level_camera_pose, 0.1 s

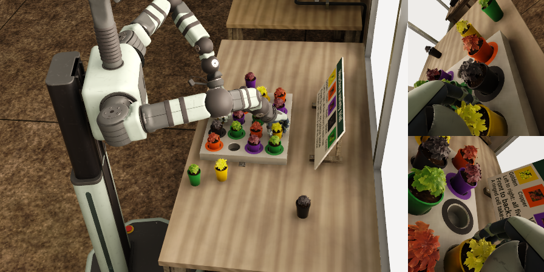R 162 1314 1545, 0 100 0, 74 0 68, 39, tips 13 14 105, 18 65 106, 4 65 105, -11 59 102. L -42 1317 1651, 0 100 0, -35 0 94, 38, tips 13 -12 105, 18 -62 105, 3 -63 105, -11 -58 103. Base. Camera 1370, -5 65 76, 100 8 0
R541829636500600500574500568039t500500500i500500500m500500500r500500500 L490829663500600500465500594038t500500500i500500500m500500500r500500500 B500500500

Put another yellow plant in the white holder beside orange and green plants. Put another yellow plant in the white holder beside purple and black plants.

R541829636500600500574500568024t500501500i500499500m500499500 L489830663500600500465500594024t500499500i500501500m500501500
